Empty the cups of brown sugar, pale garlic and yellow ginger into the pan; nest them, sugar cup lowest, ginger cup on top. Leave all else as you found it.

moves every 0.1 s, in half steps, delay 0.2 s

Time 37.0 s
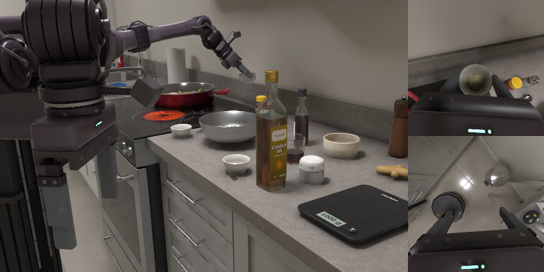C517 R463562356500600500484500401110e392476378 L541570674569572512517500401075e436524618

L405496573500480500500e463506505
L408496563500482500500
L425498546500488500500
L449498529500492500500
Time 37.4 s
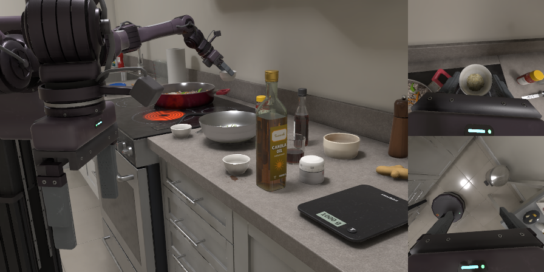C517 R463562356500600500484500401110e392476378 L521570692566572521531500405075e428524620

L475498513
hold
hold
hold
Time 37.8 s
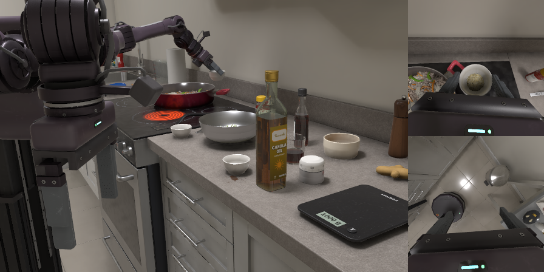C517 R463562356500600500484500401110e393476378 L512570698565572524535499407075e423524620

hold
hold
hold
L497496497
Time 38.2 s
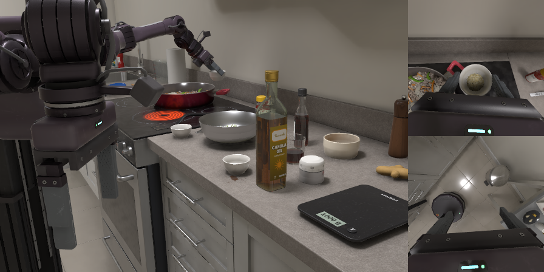C517 R463562356500600500484500401110e393476378 L512570697565572524535500406075e423524620

hold
hold
L480498509504502501500
L458500526509506501500
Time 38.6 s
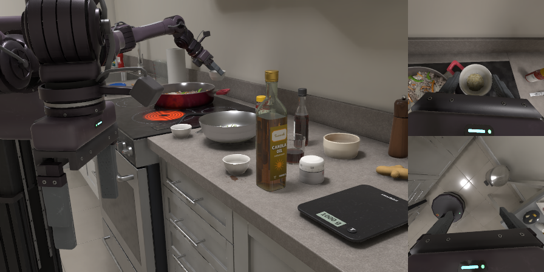C517 R463562356500600500484500401110e393476378 L512570697565572524535500406075e423524620

L430502549518514502500
L409502565529520504500
L400502570541528507500
L404502569550534508500
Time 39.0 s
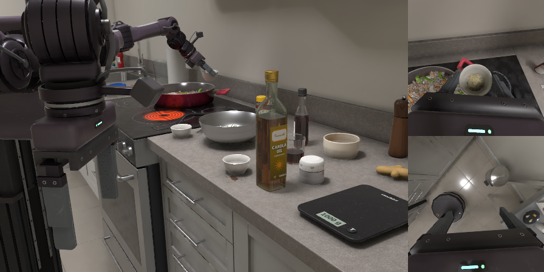C517 R463562356500600500484500401110e392476378 L502570705566570527528510404075e421523620

L410500564560540508500
L422500556570542511500
L435502545579542512500
L448502534583542512500
